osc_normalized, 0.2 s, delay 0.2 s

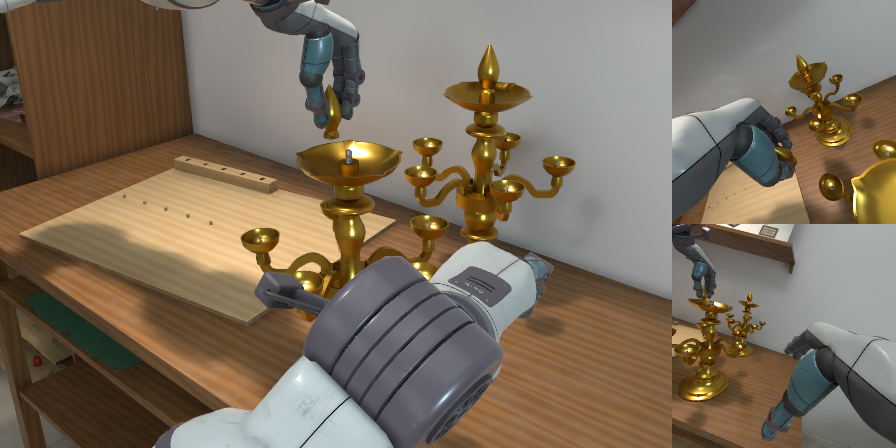R 603 -497 277, 29 43 -86, 88 23 41, 119, tips 21 -14 152, 30 130 154, 6 130 155. L 756 -11 341, 4 1 -100, -89 -45 -4, 22, tips 22 -36 153, 34 -77 155, 8 -79 154. Base. Camera 236 -939 664, 44 79 -42, 86 -50 -3

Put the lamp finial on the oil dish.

[0.000, 0.000, 0.000, 0.000, 0.000, 0.000, -1.00, 0.000, 0.000, 0.000, 0.000, 0.000, 0.000, 0.000, 0.000, 0.000, -0.095, -0.249, 0.136, -0.003, -0.002, 0.013, 0.89, 0.000, 0.000, 0.000, 0.000, 0.000, 0.000, 0.000, 0.000, 0.000, 0.000, 0.000, 0.000]
